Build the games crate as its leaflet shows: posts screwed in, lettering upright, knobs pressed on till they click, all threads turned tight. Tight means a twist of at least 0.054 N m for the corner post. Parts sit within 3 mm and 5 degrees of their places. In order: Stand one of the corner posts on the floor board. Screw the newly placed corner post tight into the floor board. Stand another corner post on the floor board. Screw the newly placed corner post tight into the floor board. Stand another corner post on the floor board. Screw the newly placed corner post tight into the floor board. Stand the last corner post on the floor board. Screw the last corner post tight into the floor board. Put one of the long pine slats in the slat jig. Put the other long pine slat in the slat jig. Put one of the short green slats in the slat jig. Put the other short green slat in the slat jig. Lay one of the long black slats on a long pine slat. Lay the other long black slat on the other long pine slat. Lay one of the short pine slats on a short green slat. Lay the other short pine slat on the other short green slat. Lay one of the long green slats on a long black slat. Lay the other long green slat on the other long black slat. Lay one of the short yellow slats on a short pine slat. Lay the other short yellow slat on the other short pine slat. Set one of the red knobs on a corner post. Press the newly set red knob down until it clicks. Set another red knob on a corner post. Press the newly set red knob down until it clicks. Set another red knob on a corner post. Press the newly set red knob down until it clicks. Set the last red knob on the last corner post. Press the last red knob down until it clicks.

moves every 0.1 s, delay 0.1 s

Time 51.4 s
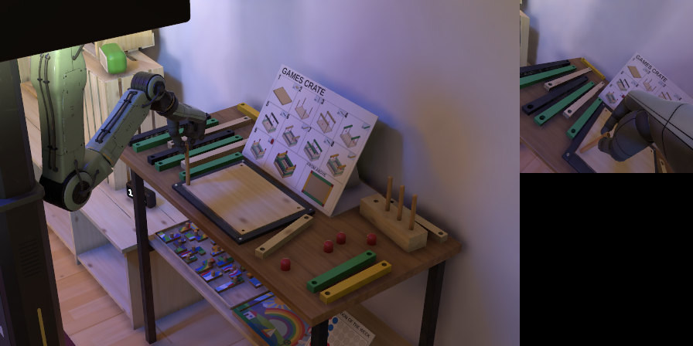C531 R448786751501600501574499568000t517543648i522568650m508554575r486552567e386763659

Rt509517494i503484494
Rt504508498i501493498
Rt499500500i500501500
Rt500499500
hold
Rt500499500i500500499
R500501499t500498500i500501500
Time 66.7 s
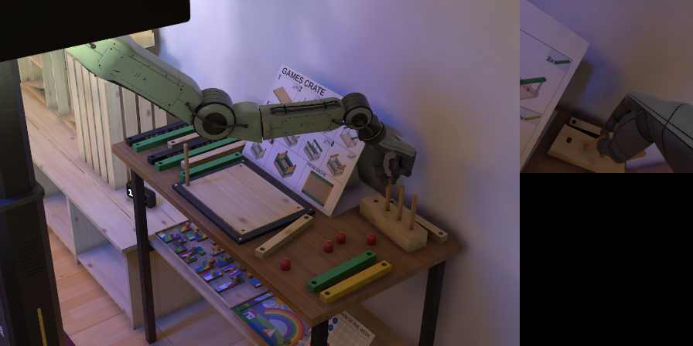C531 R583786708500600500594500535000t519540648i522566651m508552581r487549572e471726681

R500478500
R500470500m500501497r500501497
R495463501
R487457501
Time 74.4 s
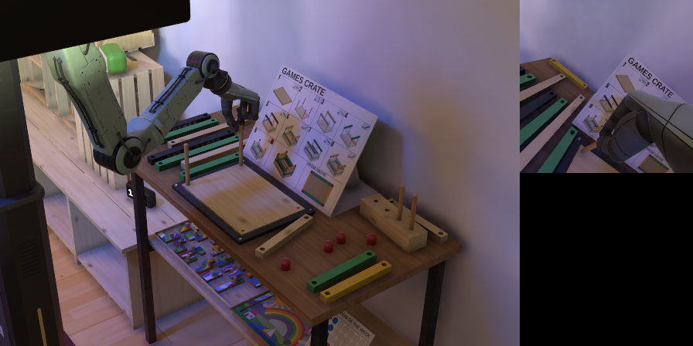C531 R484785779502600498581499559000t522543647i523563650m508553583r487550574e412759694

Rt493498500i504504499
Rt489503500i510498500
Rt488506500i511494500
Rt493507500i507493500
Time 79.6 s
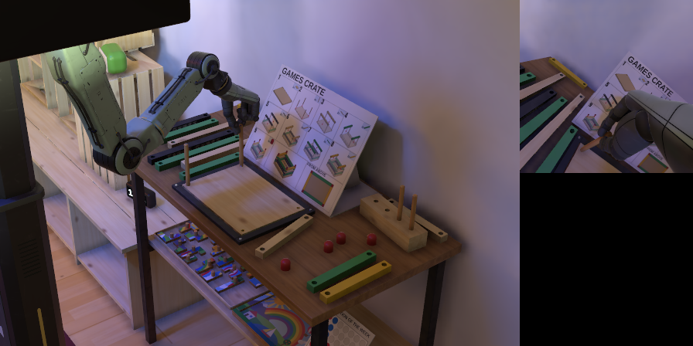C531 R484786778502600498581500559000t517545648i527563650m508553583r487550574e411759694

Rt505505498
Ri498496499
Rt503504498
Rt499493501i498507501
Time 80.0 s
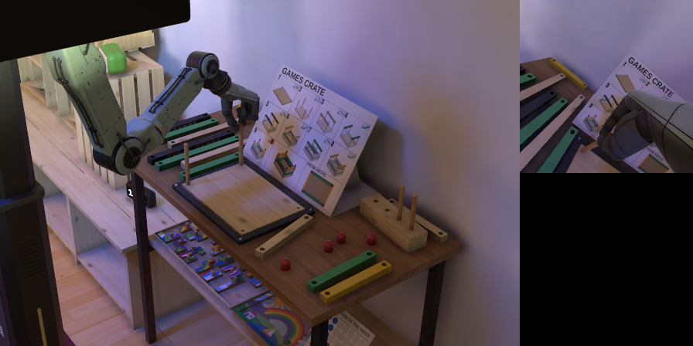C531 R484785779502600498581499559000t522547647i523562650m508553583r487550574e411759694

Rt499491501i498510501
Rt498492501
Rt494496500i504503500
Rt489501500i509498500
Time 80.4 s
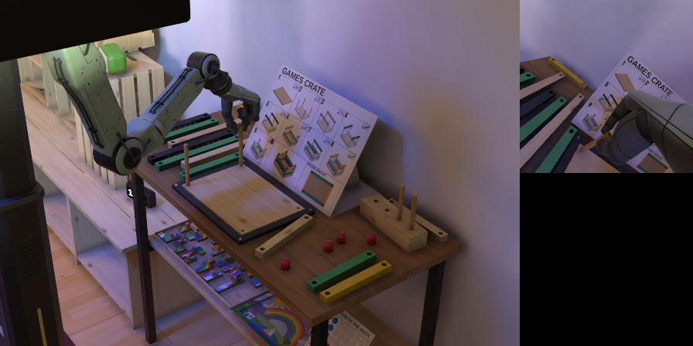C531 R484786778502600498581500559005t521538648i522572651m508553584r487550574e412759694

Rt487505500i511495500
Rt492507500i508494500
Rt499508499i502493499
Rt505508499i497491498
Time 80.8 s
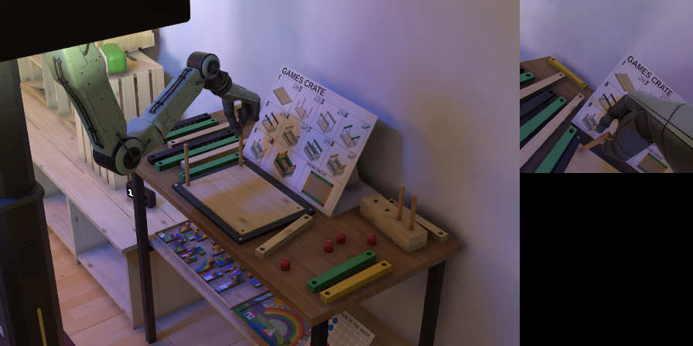C531 R484786778502600498581500559000t508543648i534566651m508553584r487550574e412759694

Rt508508499i495491498
Rt508505500i496495499
hold
Rt507504499i497497498
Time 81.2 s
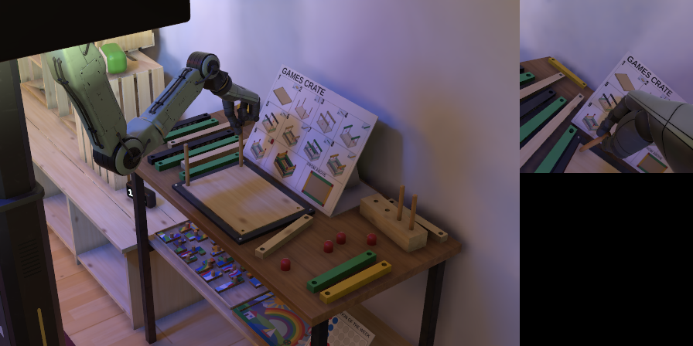C531 R484785778502600498581500559000t511546648i530561651m508553584r487550574e411759694

Rt507505498i497497498
Rt508506497i497497498
Rt508507497i497498498
Rt507507497i497498498
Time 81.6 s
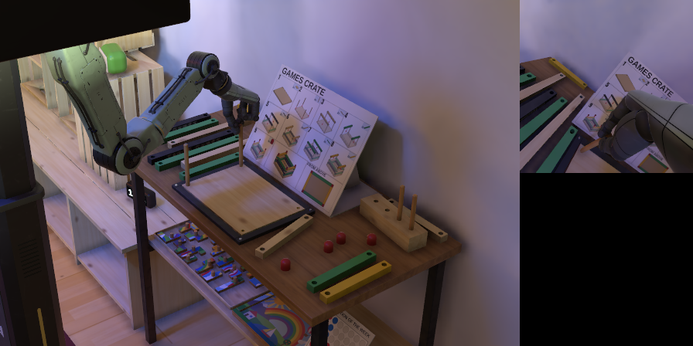C531 R484786778502600498581500559000t517544648i526560650m508553584r487550574e411759694

Ri497499499
Rt503506498
Rt500496501i498509502
Rt500493501i498512502
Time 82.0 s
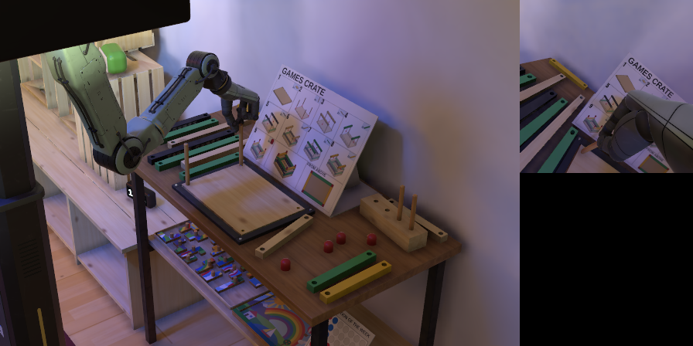C531 R484785779502600498581499559000t521545647i523559649m508553584r487550574e412759694

Rt500492500i498512501
Rt496495500i501511501
Rt491500500i506504499
Rt488504500i511497500
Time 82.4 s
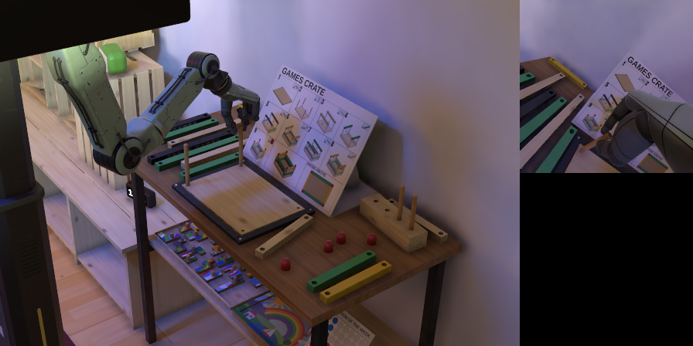C531 R484786778502600498581500559005t519538648i523571651m508553584r487550574e412759694

Rt489507500i510494500
Rt495507500i504493500
Rt502508500i498492499
Rt507509499i495491498
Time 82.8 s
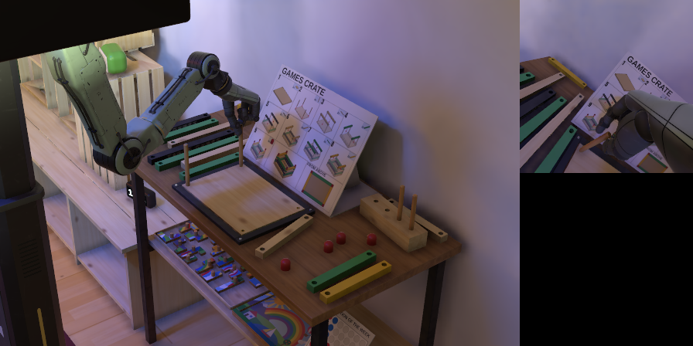C531 R484786778502600498581500559000t507545648i534565651m508553584r487550574e412759694

Rt509505499
hold
Rt508504499i498497498
Ri497497498
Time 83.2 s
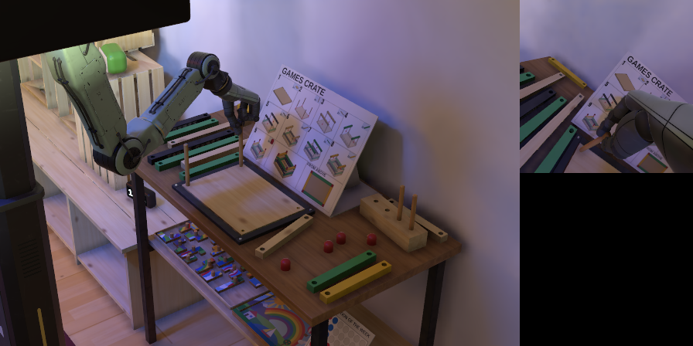C531 R484786778502600498581500559000t511546648i530561651m508553584r487550574e411759694

Rt507506498i496497498
Rt508506497i496498498
Rt508507497i496498498
Rt507507497
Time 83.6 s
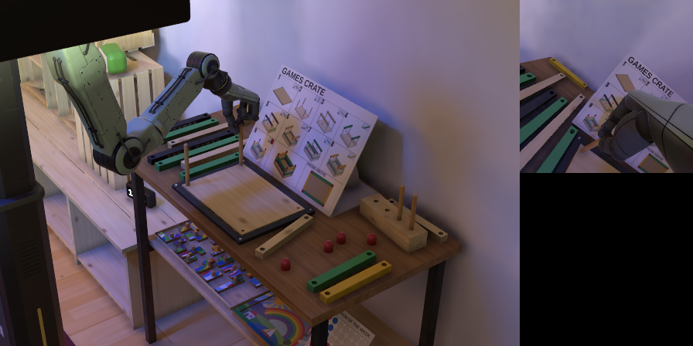C531 R484786778502600498581500559000t518544648i525560650m508553584r487550574e411759694

Ri498499499
Rt501497501i498508502
Rt500494501i498511502
Rt500493500i498512501
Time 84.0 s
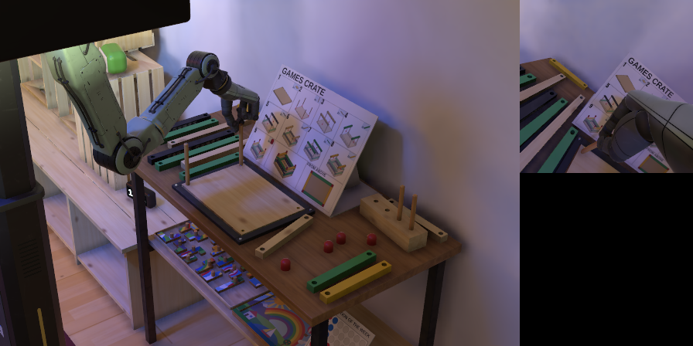C531 R484785779502600498581499559000t521544648i523561650m508553584r487550574e412759694

Rt498495500i499511501
R502502497t494498500i505505499
Rt489503500i510498500
Rt488506500i511494500
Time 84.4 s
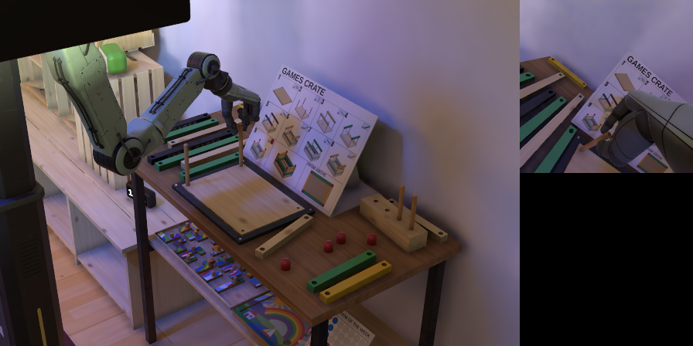C531 R485786778502600498581500559005t517538648i525571651m508553584r487550574e412759694

Rt492507500i506493500
Rt500507500i500493499
Rt506508499i496492498
Rt508508499i495491498
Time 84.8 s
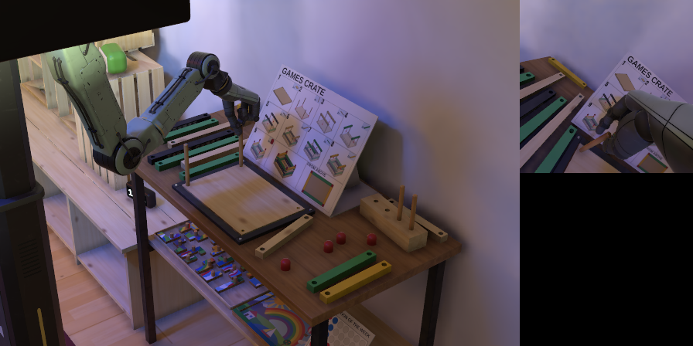C531 R484786778502600498581500559000t508546648i533563651m508553584r487550574e412759694

Rt508505500i497496499
Rt507504499
Rt508504499i497497499
Rt508505498i497497498
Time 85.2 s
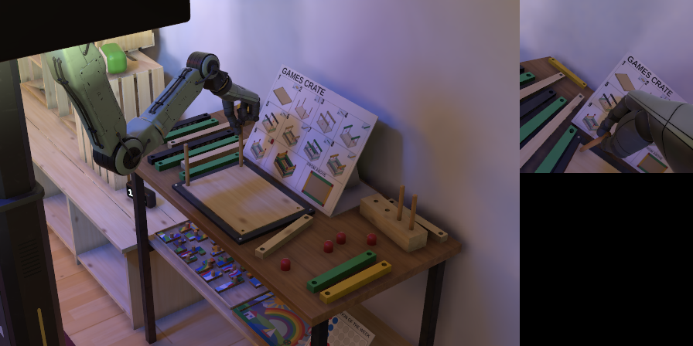C531 R484786778502600498581500559000t512545648i529562651m508553584r487550574e411759694

Rt507506498i496496498
Rt506506498i496496498
Rt506506497
Ri498495498
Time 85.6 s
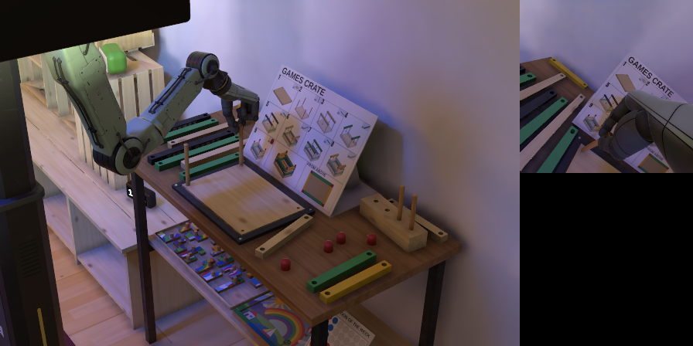C531 R484786778502600498581500559000t520546648i524563650m508553584r487550574e411759694

Rt503505498
Rt500494501i498506501
Rt499491501i498509501
Ri498509501
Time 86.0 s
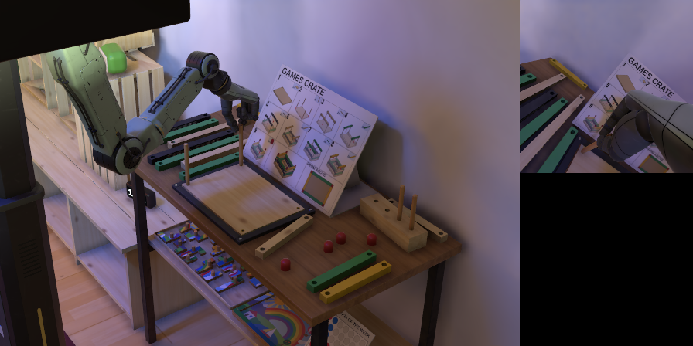C531 R484785779502600498581499559000t522544647i522565650m508553584r487550574e411759694

Rt495496500i503504500
Rt490501500i508499500
Rt487505500i511495500
Rt490506500i509494500
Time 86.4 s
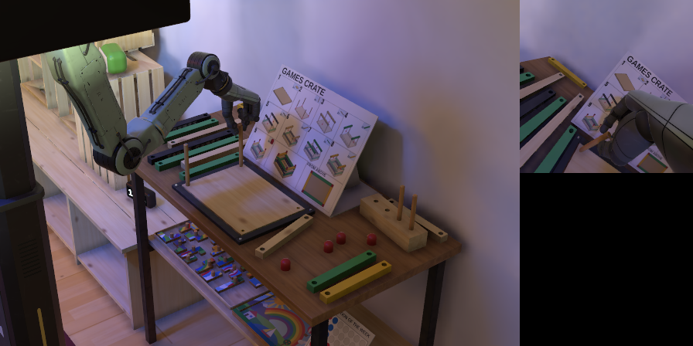C531 R484786778502600498581500559004t514539648i527571651m508553584r487550574e412759694

Rt497507500i503493500
Rt504508499i498492498
Rt508509499i495490497
Rt509505499i496494498
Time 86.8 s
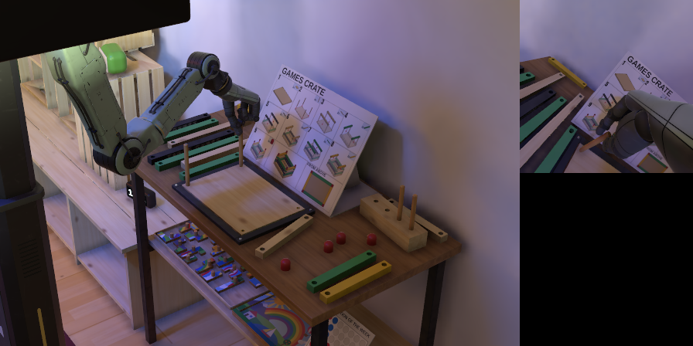C531 R484786778502600498581500559000t509547648i531561650m508553584r487550574e412759694

Ri497497499
hold
Rt507505499i497497499
Rt508505498i497496498
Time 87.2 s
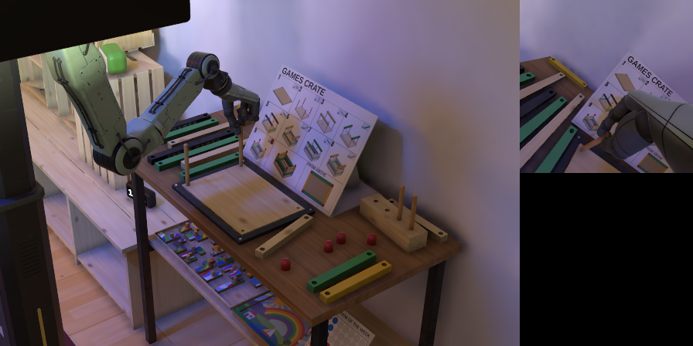C531 R484786778502600498581500559000t512545648i529562651m508553584r487550574e411759694

Rt508506498i496496498
Rt507506497i496495497
Rt506506498i497495498
Rt504506498
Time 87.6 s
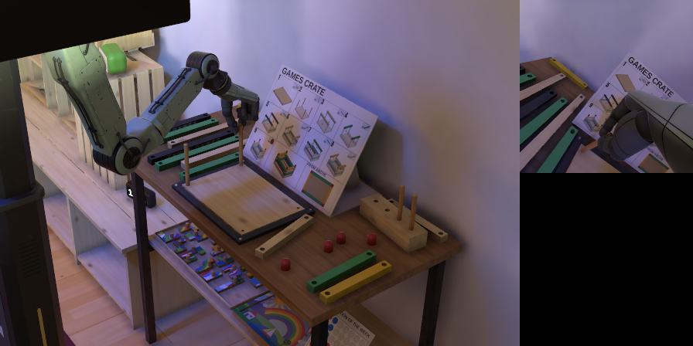C531 R484786778502600498581499559000t521546647i524563650m508553584r487550574e411759694

Rt500496501i499504501
Rt498492501i498507501
Rt498491501i498509501
Rt496494500i501504500
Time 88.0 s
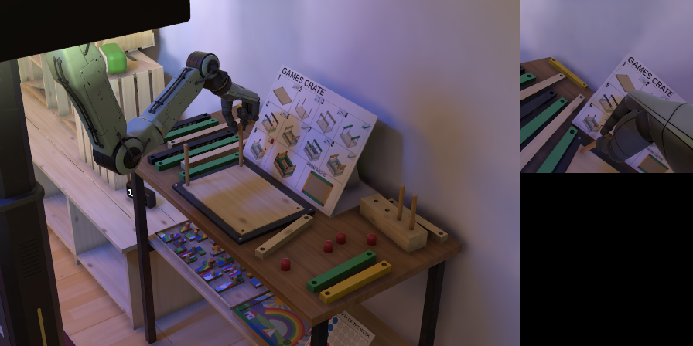C531 R484786778502600498581499559001t522541648i521569651m508553584r487550574e412759694

R500502499t492499500i506500500
Rt488503500i510496500
Rt489507500i511494500
Rt494507499i506494499
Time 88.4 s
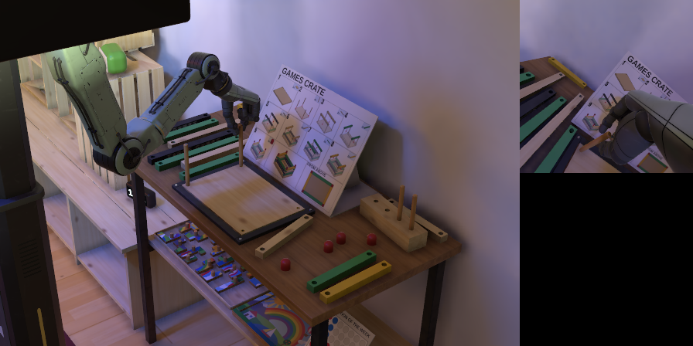C531 R484786778502600498581500559002t511540648i530569651m508553584r487550574e411759694

Rt502508499i500493498
Rt506508499i495491498
Rt508508499i495491498
Rt508505500i497496499
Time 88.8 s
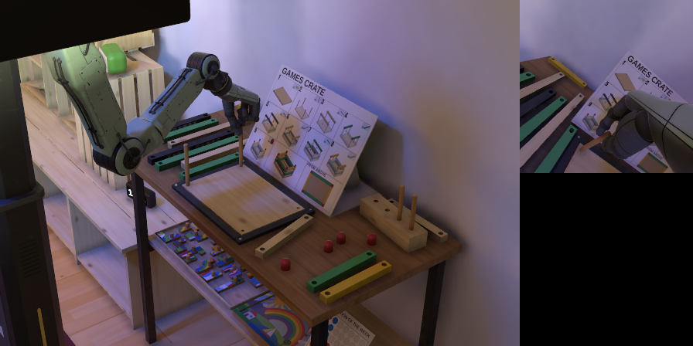C531 R484786778502600498581500559000t510547648i531561650m508553584r487550574e411759694

Ri498497499
Rt508504499i497497499
Rt509505498i497497498
Ri496496498
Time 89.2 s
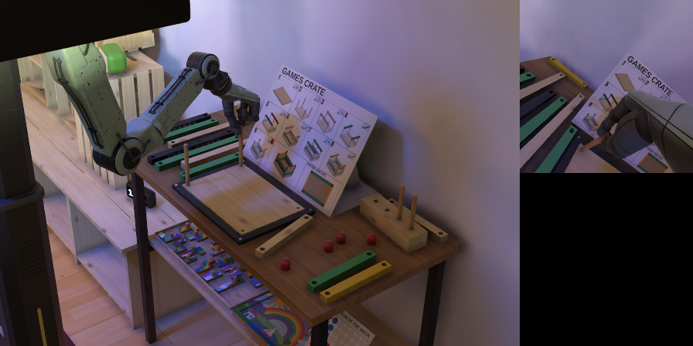C531 R484786778502600498581500559000t513545648i528563651m508553584r487550574e411759694

Rt507506497i496495497
Rt505506497
Rt504506497i498495498
hold
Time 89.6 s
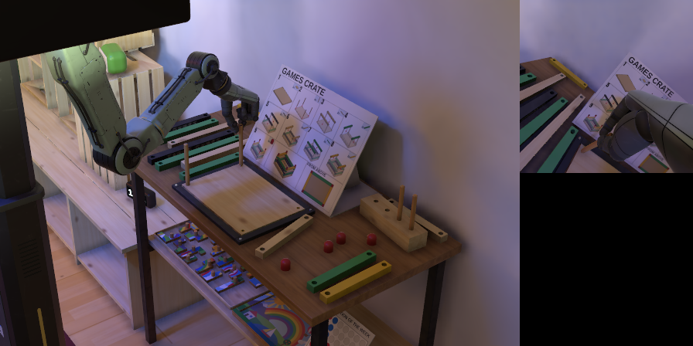C531 R484786779502600498581499559000t522546647i523563650m508553584r487550574e411759694

Rt499493501i498506501
Rt498490501i498509501
Rt497491501i499508501
Rt494496500i504503500
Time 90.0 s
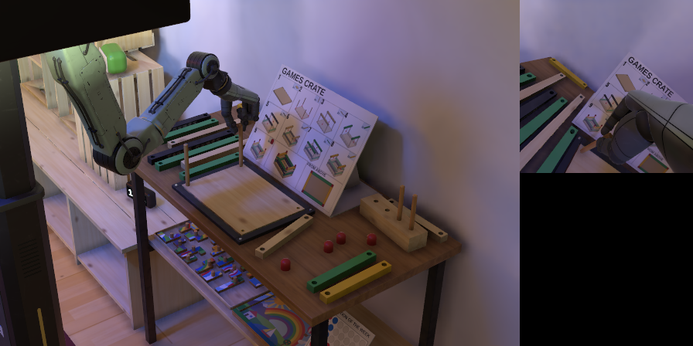C531 R484786778502600498581500559002t521540647i521570651m508553584r487550574e411759694

Rt489502500i509498500
Rt488505500i511495500
Rt492507500i508493500
Rt498507500i502493499
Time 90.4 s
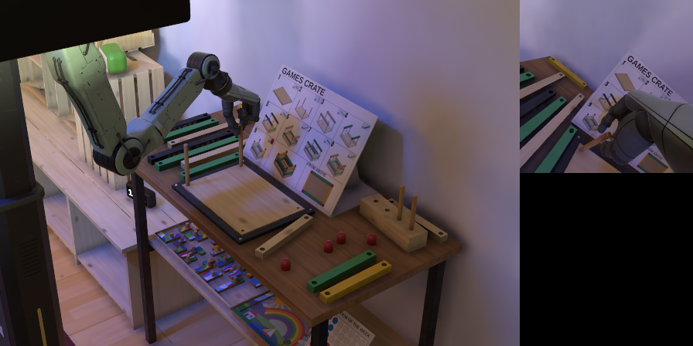C531 R484786778502600498581500559000t509541647i532568651m508553584r487550574e411759694

Rt505508500i497492499
Rt508509499i495491498
Rt508505500i496495499
hold
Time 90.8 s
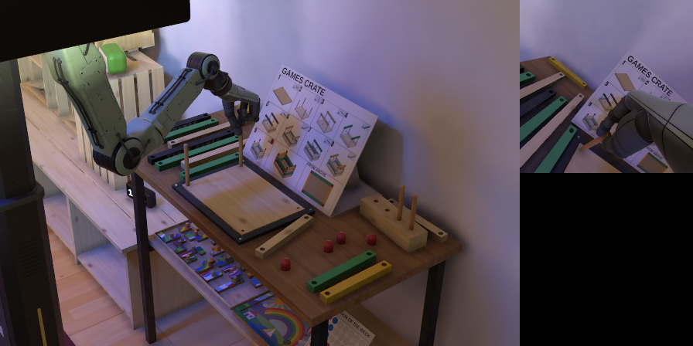C531 R484786777502600498581500559000t510547648i530561651m508553584r487550574e411759694

Rt508504499i498497498
Rt508505498i497497498
Rt509506498i497497498
Rt508507497i496498498
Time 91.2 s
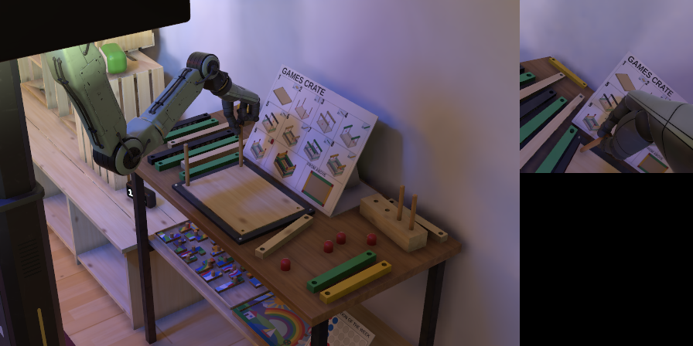C531 R484786778502600498581500559000t514544648i527561650m508553584r487550574e411759694

Rt507507497
Rt505507497i497498498
Rt503506498
Rt500496501i498508502
Rt499492501i498511502
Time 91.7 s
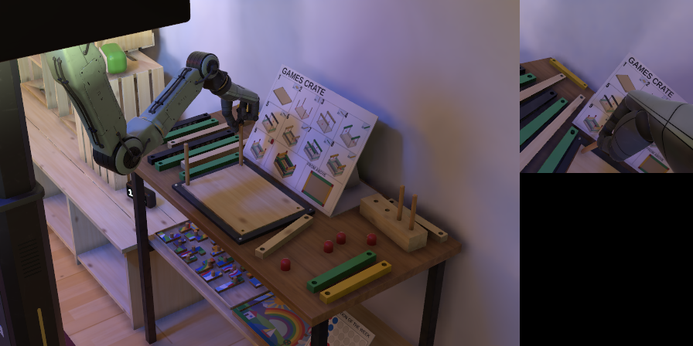C531 R484786779502600498581499559000t522546647i523560650m508553584r487550574e411759694

Rt499492500i498512501
Rt496495500i501509501
Rt492500500i507503499
Rt488504500i511497499
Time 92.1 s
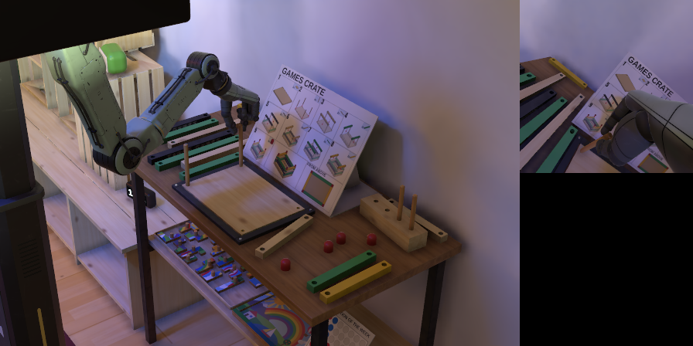C531 R484786778502600498581500559005t520538648i522570651m508553584r487550574e411759694

Rt489507500i510494500
Rt495507500i504494500
Rt503508500i498492499
Rt508509499i495491498
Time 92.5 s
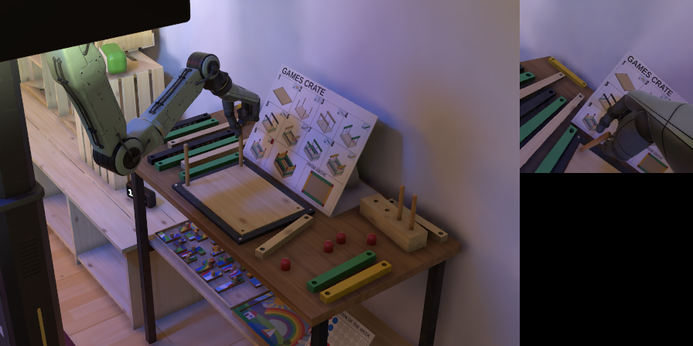C531 R484786778502600498581500559000t507544648i534566651m508553584r487550574e411759694

Rt509506499
Ri497496499
Rt507504499
Rt508504499i497496498
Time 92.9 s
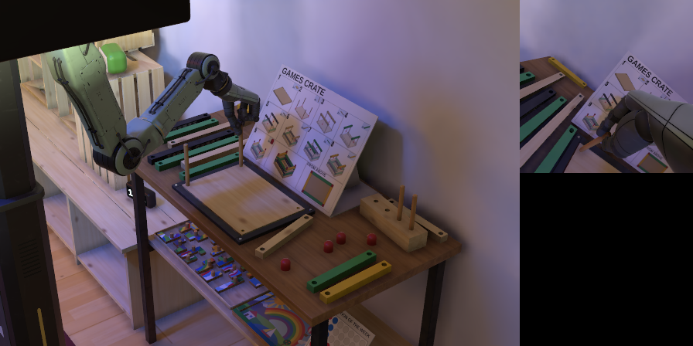C531 R484786778502600498581500559000t511546648i530562651m508553584r487550574e411759694

Rt509505498i497497498
Rt508506498i496497498
Rt507507497i496498498
Rt506507497
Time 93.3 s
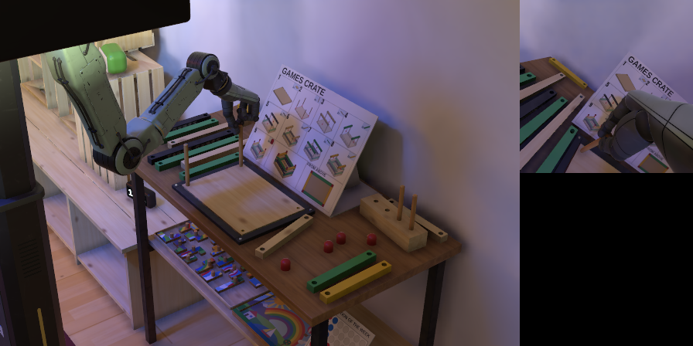C531 R484786778502600498581500559000t517544648i526561650m508553584r487550574e411759694

Ri498498499
Rt500496500i498508501
Rt500494501i498510502
Rt500493500i498512501
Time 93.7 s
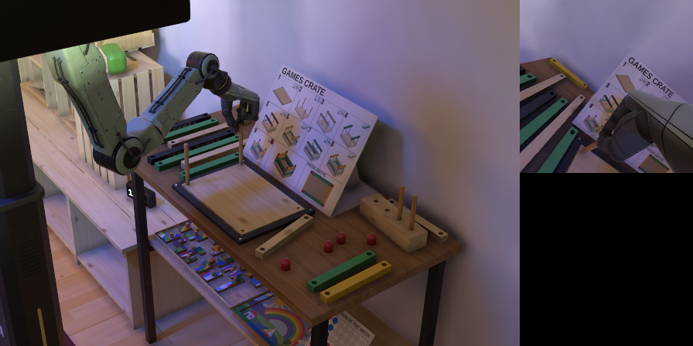C531 R484786779502600498581499559000t521544647i523560650m508553584r487550574e411759694

Rt498495501i499511501
R502502497t493498500i504505499
Rt489503500i510498500
Rt488506500i511494500
